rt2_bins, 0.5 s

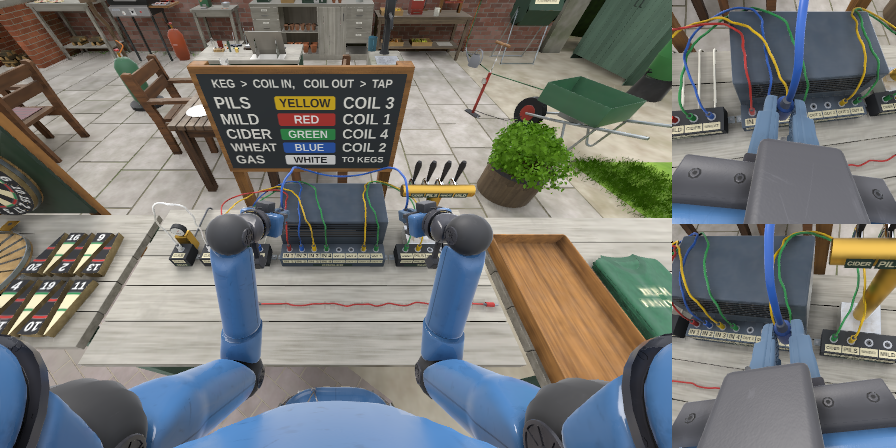R 536 -191 395, 76 21 -61, 27 -96 0, 15. L 536 147 395, 76 -20 -62, -27 -96 -1, 15. Base. Head 0 50. Camera 106 0 877, 64 0 -77, 0 -100 0

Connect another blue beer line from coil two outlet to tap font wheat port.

0 171 137 81 130 126 126 254 171 105 81 125 125 130 255 128 128 128 128 128
